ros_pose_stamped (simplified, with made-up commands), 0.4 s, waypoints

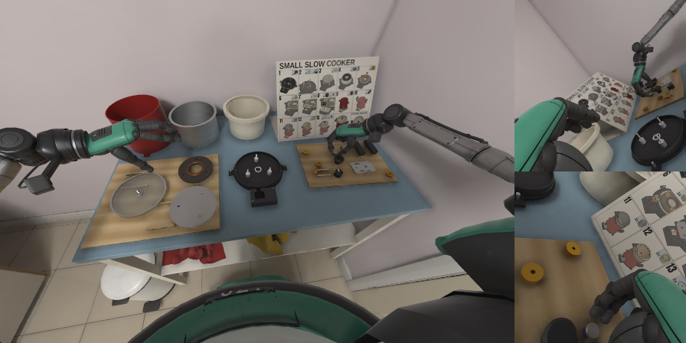R 533 -404 33, 0 0 -100, 77 64 0, 22, tips 15 29 124, 23 66 125, 6 67 125, -10 40 65, -21 39 59. L 446 178 192, 20 -55 -81, -27 76 -59, 96, tips 15 12 123, 21 -106 124, 4 -106 125, -13 -107 122, -28 -104 102. Base. Head -9 48. Camera 103 -12 512, 61 -10 -79, -16 -99 1
right_pose: {position: {x: 0.5325, y: -0.4042, z: 0.0331}, orientation: {x: -0.427, y: -0.904, z: 0.001, w: 0.001}}
right_gripper: {position: 0.0224}
right_thumb: {thumb_x: 0.0152, thumb_y: 0.0287, thumb_z: 0.1243}
right_index: {index_x: 0.0234, index_y: 0.0656, index_z: 0.1253}
right_middle: {middle_x: 0.0063, middle_y: 0.0667, middle_z: 0.1247}
right_ring: {ring_x: -0.0100, ring_y: 0.0400, ring_z: 0.0652}
right_little: {little_x: -0.0212, little_y: 0.0390, little_z: 0.0588}
left_pose: {position: {x: 0.4455, y: 0.1778, z: 0.1919}, orientation: {x: -0.160, y: 0.938, z: -0.304, w: 0.053}}
left_gripper: {position: 0.0960}
left_thumb: {thumb_x: 0.0151, thumb_y: 0.0120, thumb_z: 0.1231}
left_index: {index_x: 0.0211, index_y: -0.1057, index_z: 0.1242}
left_middle: {middle_x: 0.0040, middle_y: -0.1062, middle_z: 0.1253}
left_ring: {ring_x: -0.0125, ring_y: -0.1069, ring_z: 0.1216}
left_little: {little_x: -0.0281, little_y: -0.1044, little_z: 0.1022}
base: {forward: 0.0000, left: 0.0000, turn_left: 0.000}
head: {pan: -0.158, tilt: 0.846}

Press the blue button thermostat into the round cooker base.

right_pose: {position: {x: 0.5329, y: -0.4045, z: 0.0267}, orientation: {x: -0.427, y: -0.904, z: 0.001, w: 0.000}}
right_gripper: {position: 0.0213}
right_thumb: {thumb_x: 0.0151, thumb_y: 0.0301, thumb_z: 0.1244}
right_index: {index_x: 0.0234, index_y: 0.0648, index_z: 0.1253}
right_middle: {middle_x: 0.0062, middle_y: 0.0640, middle_z: 0.1253}
right_ring: {ring_x: -0.0099, ring_y: 0.0400, ring_z: 0.0660}
right_little: {little_x: -0.0212, little_y: 0.0390, little_z: 0.0597}
left_pose: {position: {x: 0.4455, y: 0.1779, z: 0.1919}, orientation: {x: -0.160, y: 0.938, z: -0.304, w: 0.053}}
